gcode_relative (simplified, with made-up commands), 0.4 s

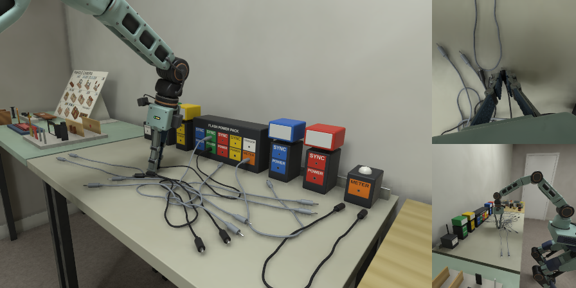R 574 98 26, -12 19 -97, 86 51 0, 13. Base. Camera 115 -565 312, 71 65 -27, 68 -74 2

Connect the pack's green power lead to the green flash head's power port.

G91 G1 X0.7 Y2.1 Z14.2 A0.2 B0.0 C-2.0 S0.0
